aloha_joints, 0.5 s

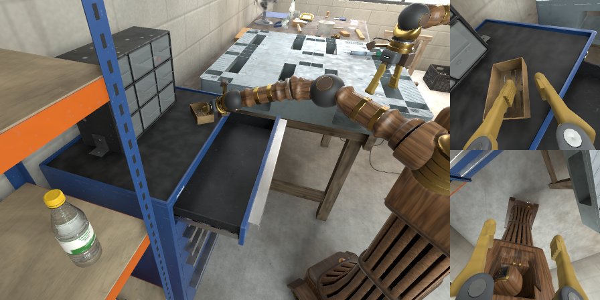R joints 130 10 83 95 128 88 -99, 364 23 1180, 0 0 -100, 0 -100 0, 100. L joints 101 5 -49 50 -65 36 -87, 751 469 996, 82 5 -58, 0 -100 -8, 36. Torso joints 416. Camera -99 850 1533, 68 -36 -63, -45 -89 3
[1.759, 0.079, -0.850, 0.871, -1.142, 0.633, -1.524, 0.36, 2.263, 0.179, 1.445, 1.649, 2.232, 1.538, -1.727, 1.00, 0.416]

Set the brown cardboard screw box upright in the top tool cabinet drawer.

[1.753, 0.081, -0.845, 0.866, -1.129, 0.623, -1.528, 0.00, 2.262, 0.178, 1.445, 1.649, 2.232, 1.538, -1.728, 1.00, 0.416]
